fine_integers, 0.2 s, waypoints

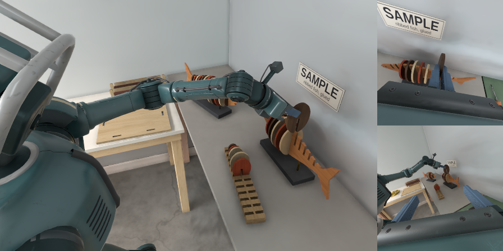R 333 -407 316, 53 84 -8, 84 -54 -2, 110. L 687 67 260, 82 -13 -56, -15 -99 0, 6. Base. Camera 204 -372 681, 27 75 -60, 91 -40 -8
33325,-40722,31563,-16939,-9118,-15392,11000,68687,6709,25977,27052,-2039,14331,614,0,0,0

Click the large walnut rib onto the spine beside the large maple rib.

33315,-40719,31569,-16932,-9121,-15391,11000,71188,7610,24783,27043,-2011,14447,32,4,11,0
